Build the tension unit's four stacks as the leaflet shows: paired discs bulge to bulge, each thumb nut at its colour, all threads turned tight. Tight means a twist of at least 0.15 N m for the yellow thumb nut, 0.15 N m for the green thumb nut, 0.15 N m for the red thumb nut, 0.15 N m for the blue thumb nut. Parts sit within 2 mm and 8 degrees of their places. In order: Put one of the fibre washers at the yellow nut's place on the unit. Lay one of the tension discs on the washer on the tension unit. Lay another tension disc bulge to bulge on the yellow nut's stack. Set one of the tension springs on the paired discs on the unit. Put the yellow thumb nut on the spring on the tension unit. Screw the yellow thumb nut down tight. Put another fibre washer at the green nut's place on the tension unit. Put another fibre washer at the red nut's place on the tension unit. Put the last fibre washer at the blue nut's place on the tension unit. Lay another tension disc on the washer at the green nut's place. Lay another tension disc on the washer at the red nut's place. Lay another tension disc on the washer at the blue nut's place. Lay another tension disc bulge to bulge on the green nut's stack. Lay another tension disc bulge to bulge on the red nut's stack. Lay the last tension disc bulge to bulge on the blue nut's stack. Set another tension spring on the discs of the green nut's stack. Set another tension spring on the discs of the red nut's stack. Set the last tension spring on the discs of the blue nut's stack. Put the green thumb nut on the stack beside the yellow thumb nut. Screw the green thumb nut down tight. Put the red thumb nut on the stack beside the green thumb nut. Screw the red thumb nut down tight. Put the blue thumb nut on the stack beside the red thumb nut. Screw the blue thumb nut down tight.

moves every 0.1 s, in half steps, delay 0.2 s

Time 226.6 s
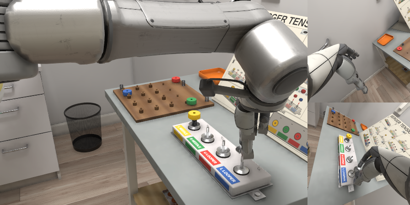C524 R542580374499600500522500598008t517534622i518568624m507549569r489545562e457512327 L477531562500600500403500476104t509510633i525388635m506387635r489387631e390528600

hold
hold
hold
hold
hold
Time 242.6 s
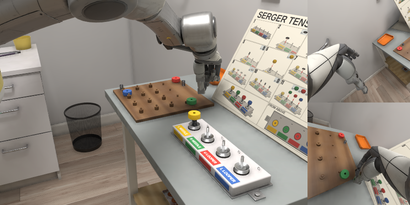C524 R536585462501600500542500591001t518538622i519562623m507548571r489545563e480502372 L477532563500600500403500476104t509510633i525388635m506387635r489387631e390528600

R487470382e460494410
R487474376500502500500e454500406
R486480374e450506408
R487488376e450510416
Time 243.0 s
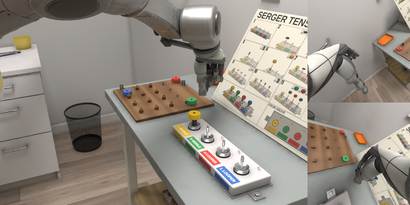C524 R534579441500600500542500591001t518538622i519562623m507548570r489545562e473499356 L477531562500600500403500476104t509510633i525388635m506387635r489387631e390528600

R487494378e451512424
R487500392500502502500e455512438
R490500408
R493506430
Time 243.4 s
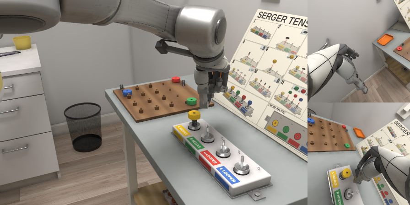C524 R531577420500600500543499590001t518538622i519562623m507548570r489545562e462500337 L477531562500600500403500476104t509510633i525388635m506387635r489387631e390528600

R494510448
R497514472
R498514490
R498510500498500500500
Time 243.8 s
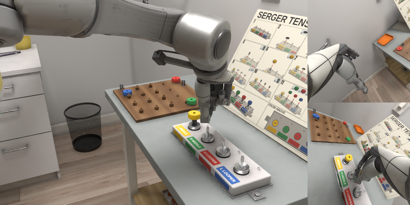C524 R530578404500600501544499590001t518538622i519562623m507548570r489545562e455502328 L477531562500600500403500476104t509510633i525388635m506387635r489387631e390528600

R498506500
hold
hold
hold
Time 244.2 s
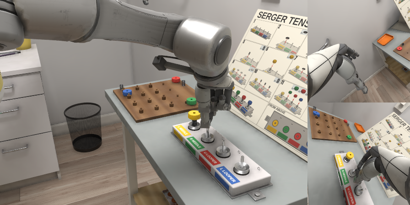C524 R530581403500600500544500590001t518538622i519562623m507548570r489545562e455503328 L477531562500600500403500476104t509510633i525388635m506387635r489387631e391528600

hold
hold
R498496502
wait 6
R498500502
R498502504
R498504502
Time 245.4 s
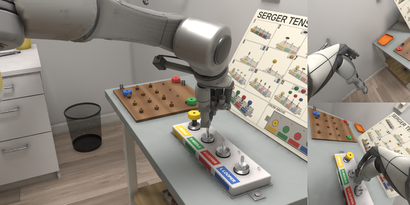C524 R530580403500600500544500590001t518538622i519562623m507548570r489545562e455503328 L477531562500600500403500476104t509510633i525388635m506387635r489387631e391528600

R498504500
R498504500t500505498i500496499r500501500
R498506500
R498512500
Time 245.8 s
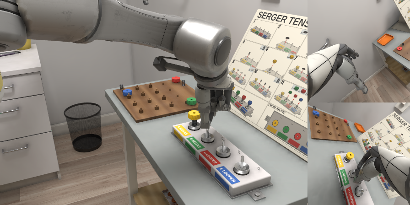C524 R530581404500600500544500590001t518538622i519562623m507548570r489545562e456504328 L477531562500600500403500476104t509510633i525388635m506387635r489387631e391528600

R498516500t500504499
R498520500
R498520500
R498520498
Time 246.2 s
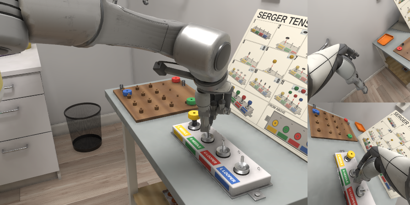C524 R530584404500600500544500590001t518538621i519562624m507548570r489546562e456505329 L477531562500600500403500476104t509510633i525388635m506387635r489387631e391528600

R498516498e508502508
R498510500
hold
Rt500504499i501496498
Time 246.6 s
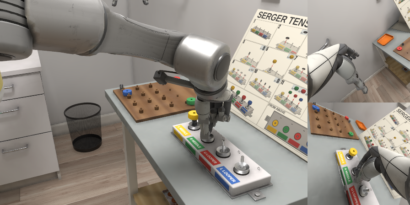C524 R530588404499600500544500590001t518538622i519562624m507548570r489546562e457506329 L477531562500600500403500476104t509510633i525388635m506387635r489387631e391528600

Rt500504499
Rt500504499
Rt499503499i500497499
Rt500501500i500499500
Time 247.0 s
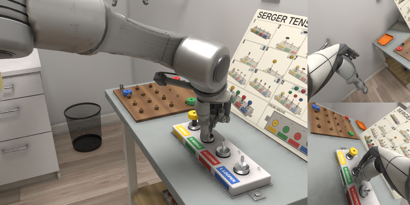C524 R530588404500600500544500590001t518538622i519562624m507548570r489546562e457505329 L477531562500600500403500476104t509510633i525388635m506387635r489387631e391528600

Rt500499500i500501500
hold
Rt500499500i500501500
Rt500499500i500501500
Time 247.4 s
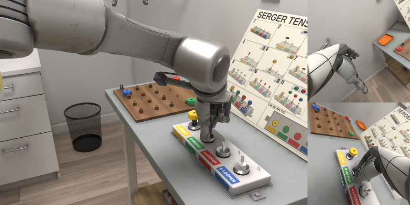C524 R530589404500600500544500590002t517537622i519563624m507548570r489546562e457505329 L477531562500600500403500476104t509510633i525388635m506387635r489387631e391528600

Rt500497500i500503500
Rt499494500i499508500m500499503r500499503
Ri499507500m500499506r500499505
Rt499497501i499504500m500499507r500499506
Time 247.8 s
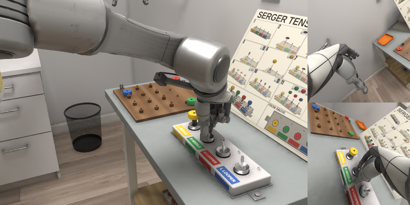C524 R530589404500600500544500590006t517534622i519565624m507548570r489546562e457505329 L477531562500600500403500476104t509510633i525388635m506387635r489387631e391528600

Rt500500501m500500506r500499505
R498496500t500501500m500500504r500499504
R498492500
R498480498m500500502
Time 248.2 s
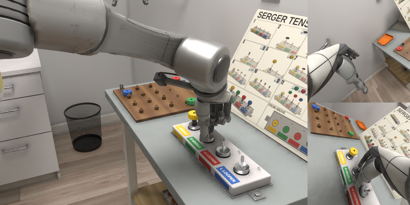C524 R530589404500600500544500590012t516531623i518571624m507547578r489544569e457505329 L477531562500600500403500476104t509510633i525388635m506387635r489387631e391528600

R498464500
R498450504
R497446512
R496458540500502500500
